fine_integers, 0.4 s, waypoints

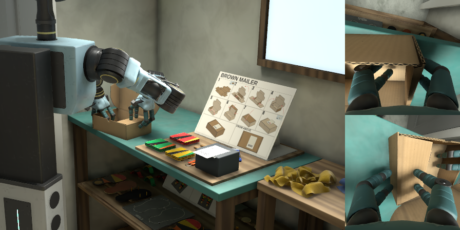R 555 -104 920, 12 38 -92, 29 87 40, 43, tips 19 -29 131, 19 30 130, -19 33 131, -19 -29 131. L 607 94 872, 21 -11 -97, 37 93 -2, 44, tips 19 30 131, 19 -30 131, -19 -29 131, -19 30 131. Base. Camera -1336 -968 1561, 90 34 -28, 35 -94 2
55523,-10433,91977,4863,29782,6141,4251,1874,-2910,13118,1857,2961,13047,-1857,3348,13127,-1857,-2910,13093,60747,9416,87172,5488,28555,-1017,4448,1871,3019,13097,1857,-3049,13121,-1857,-2928,13076,-1857,2967,13066,0,0,0

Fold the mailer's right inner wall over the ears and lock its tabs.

55820,-10269,88575,4674,30842,1632,3718,1874,-2266,13120,1857,2996,13062,-1857,2521,13117,-1857,-2276,13099,60708,9455,85909,5512,28459,-666,5816,1875,3004,13097,1857,-4462,13398,-1857,-2957,13077,-1857,2950,13064,0,2,-1
